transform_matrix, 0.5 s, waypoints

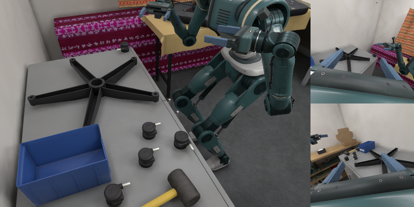R 389 -123 1048, 55 84 -7, 84 -54 3, 110. L 295 292 1128, 66 -75 -7, -75 -65 -7, 110. Base. Camera 680 905 1436, -21 -72 -66, -96 28 0
right matrix: 0.010 0.838 0.545 0.389 0.075 -0.545 0.835 -0.123 0.997 0.033 -0.069 1.048; gripper: 0.110
left matrix: -0.009 -0.753 0.658 0.295 -0.098 -0.654 -0.750 0.292 0.995 -0.071 -0.068 1.128; gripper: 0.110
base: 0.000 0.000 0.000

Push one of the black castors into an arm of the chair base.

right matrix: 0.013 0.838 0.545 0.391 0.075 -0.544 0.836 -0.123 0.997 0.030 -0.070 1.047
left matrix: -0.006 -0.754 0.657 0.298 -0.098 -0.654 -0.750 0.291 0.995 -0.069 -0.070 1.127
base: 0.075 -0.001 -0.189
